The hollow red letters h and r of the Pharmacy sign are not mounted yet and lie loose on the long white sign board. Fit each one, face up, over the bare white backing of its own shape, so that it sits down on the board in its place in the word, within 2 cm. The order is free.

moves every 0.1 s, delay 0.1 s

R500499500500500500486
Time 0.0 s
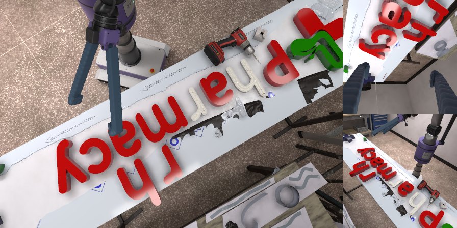C580 R433698279474563427578469446190e432554426

R504503498500503497500
R510508495501508493465
R517514491502513489500
R523520489503518486462
R529525487503522483500
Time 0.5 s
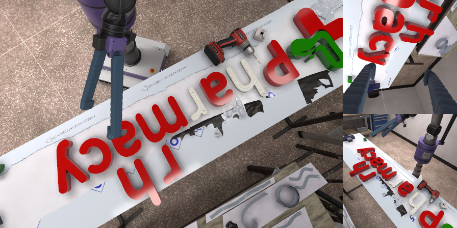C580 R438703276471567432565461435148e435556421

R533529485503524480460
R535530484503525478469
R535530485503525477460
R535530484502525476473
R535530484502525476500
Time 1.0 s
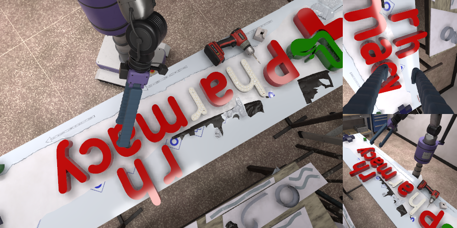C580 R457719269472582451511452413065e448566400

R535529484503525476500
R535529484503525476500
R534529483502525476500
R534530484502525476500
R534529484502524475500
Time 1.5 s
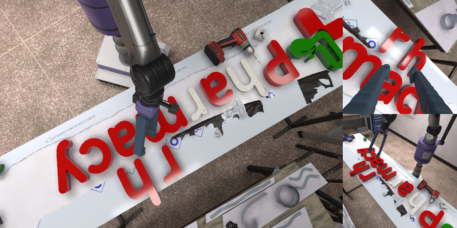C580 R476736260488593466451465421064e452578381

R534529484503524475500
R531527484503523476500
R528523486502520479500
R521517490501513485500
R514511494500506491500
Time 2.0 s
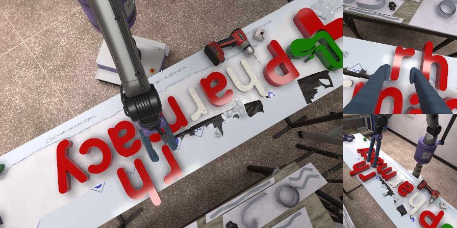C580 R494751252512595471414495449064e451589367

R507506496499502496500
hold
hold
hold
hold
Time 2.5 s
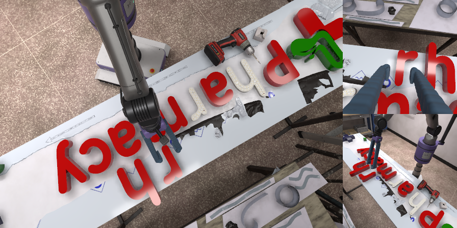C580 R497753250516594471413499451064e451591364

hold
hold
R499497500
hold
hold
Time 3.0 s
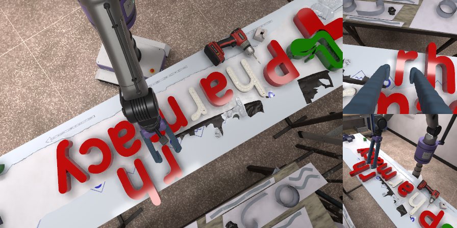C580 R497753250516594471413499451064e451591365

hold
R499500500
R499504501e499505500
R500511501e499512500
R500518500e500519499
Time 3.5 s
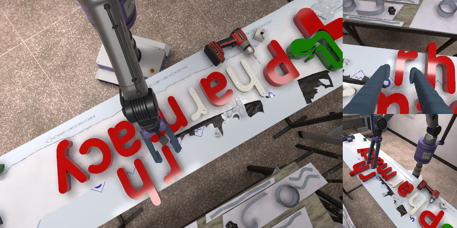C580 R497755250516594471413500451064e451592365

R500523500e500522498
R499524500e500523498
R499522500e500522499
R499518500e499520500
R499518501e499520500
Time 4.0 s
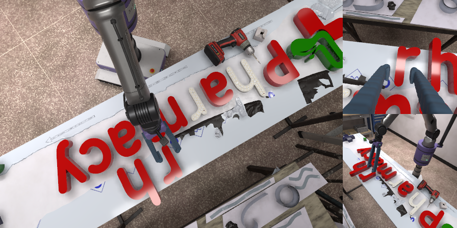C580 R497767250516594471413499451064e451603364

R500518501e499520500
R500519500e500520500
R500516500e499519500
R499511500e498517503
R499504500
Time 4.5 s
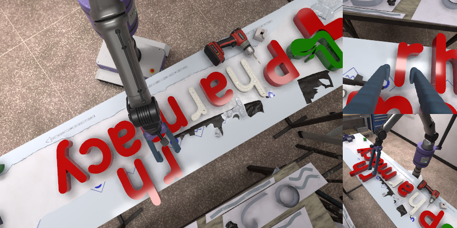C580 R497777250516594471413500451064e451614364

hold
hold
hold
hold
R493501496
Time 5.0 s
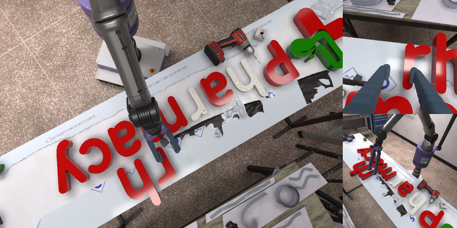C580 R497778250516594471413499451064e451616365

R487504491
R485511487500499499500
R488517487500498499500
R494521488
R500524490
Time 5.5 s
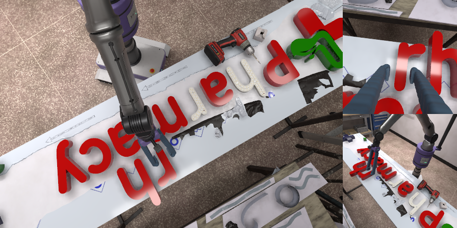C580 R491784245517594471413500450064e448620360

R503521492
R503518494
R502512496
R502509498
R501504499
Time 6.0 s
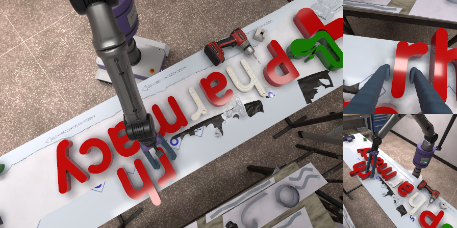C580 R493794241517594471414500450064e450628353

hold
hold
R500499500500500500460
R500499500500500500460
R500499500500500500460
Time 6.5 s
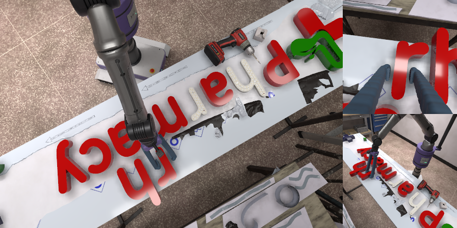C580 R493795241517594471413500450051e451629353

R500499500500500500461
hold
hold
hold
hold
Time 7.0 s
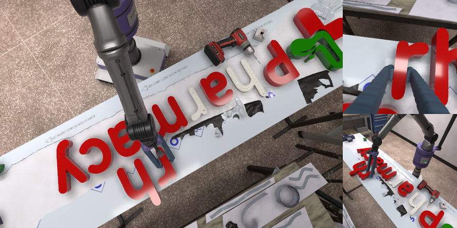C580 R493795241517594471413500450037e451629353

R499489500
R499478500
R500466501
R501460504
R507460514
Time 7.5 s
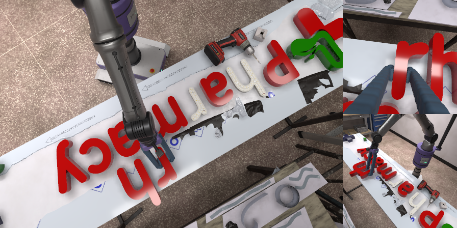C580 R493785241517594471413500450037e450625356

R513463526
R519476536
R523489543
R524497545
R524497546
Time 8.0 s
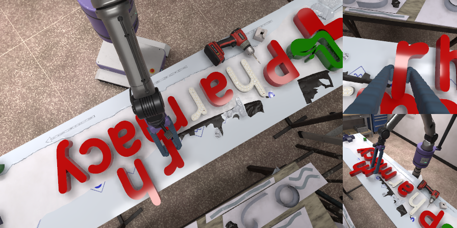C580 R502773258517594469413499450037e452611370

R524498546502500500500
R524499546
R524500545
R524500546
R524501546
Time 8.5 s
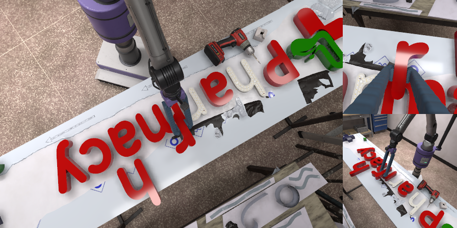C580 R516773282516594470413499450037e459603384

R524502545
R524503545
R524502545
R521502542
R519502537
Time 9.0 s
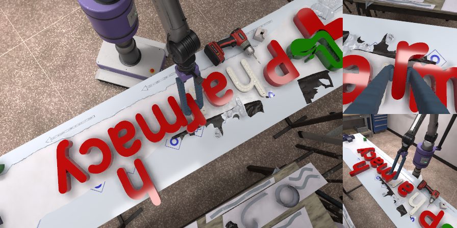C580 R529775307516594470413499451037e465598397

R514501528
R510501519
R504500510501501500500
R501499504
hold
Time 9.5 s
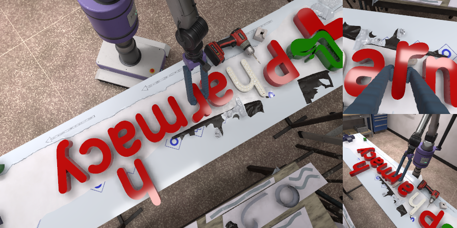C580 R535776318516594470413499451037e469596403

hold
R497508505
R496517510
R497523509
R497523507
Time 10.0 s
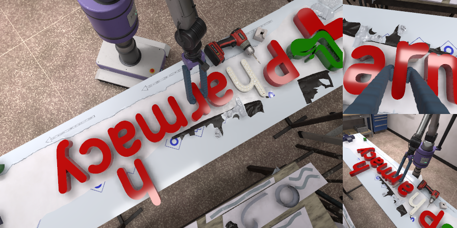C580 R534781320516594470413499451037e470597402

R498519503
R499514502
R499506501
R499500500500500499500
R499498500
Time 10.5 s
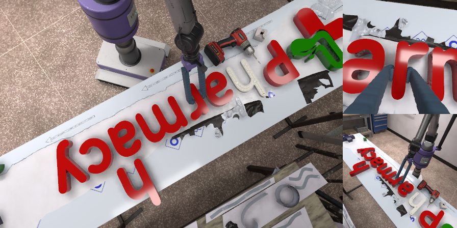C580 R534789321516594471413500451037e475601398

hold
hold
R501499500
R502500500
R502501500
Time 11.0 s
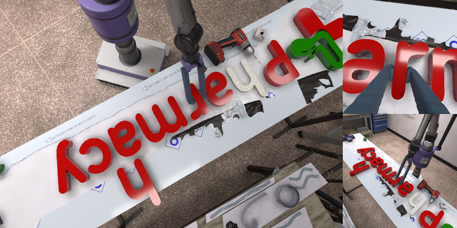C580 R534790321517594471413500451037e474601398

R500501500
R499502500
R499503501
R499504501
R499504500
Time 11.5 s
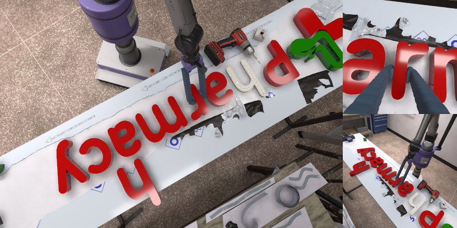C580 R534792321517594471413500451037e476602397

R500503500
R500503500
R500503500
R499503500
R499504500
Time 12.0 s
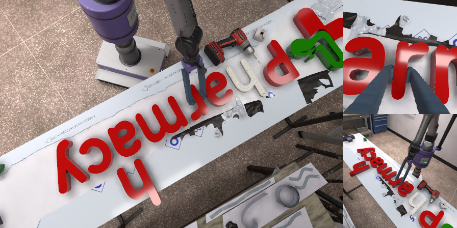C580 R534795321517594471413500451037e477604396

R499503500
R499498500
hold
hold
hold
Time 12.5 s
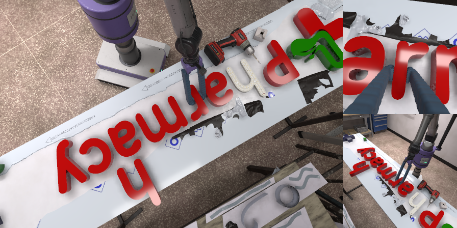C580 R534795321517594471413500451037e477604395

hold
hold
R499498500
R498499499500500500510
R498499499500500500505
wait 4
R500489501
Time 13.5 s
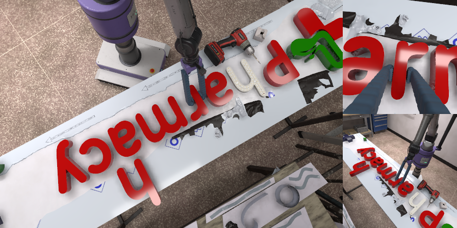C580 R534795321516594471413500451042e477605395

R499479500
R498467500
R497461496
R490461486
R481466475500500500504
